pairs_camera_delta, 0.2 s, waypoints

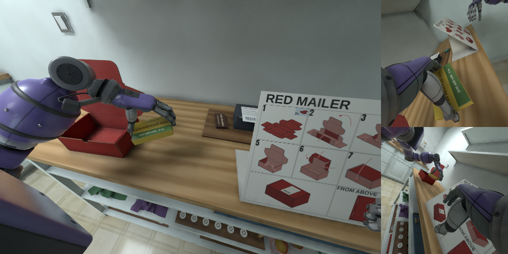R 324 185 196, -35 44 83, -63 -77 14, 67, tips 15 6 124, 21 88 126, 4 88 125, -13 88 121. L -116 3 404, 21 72 66, -96 28 0, 96, tips 16 22 118, 21 -110 121, 5 -110 122, -12 -109 120. Base. Head 26 40. Camera 394, 0 -77 -64

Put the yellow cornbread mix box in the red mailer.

R: position x=+0 y=+0 z=+0 rotation rx=-0.1 ry=+0.1 rz=-0.1 grip=-1 thumb thumb_x=+0 thumb_y=+0 thumb_z=+0 index index_x=+0 index_y=+0 index_z=+0 middle middle_x=+0 middle_y=+0 middle_z=+0 ring ring_x=+0 ring_y=+0 ring_z=+0 | L: position x=-55 y=-3 z=+7 rotation rx=+0.1 ry=+1.5 rz=+3.9 thumb thumb_x=-3 thumb_y=-9 thumb_z=+3 index index_x=-1 index_y=+14 index_z=+4 middle middle_x=+0 middle_y=+5 middle_z=+1 ring ring_x=+0 ring_y=+6 ring_z=+2 | base forward=+0 left=+0 turn_left=+0.0
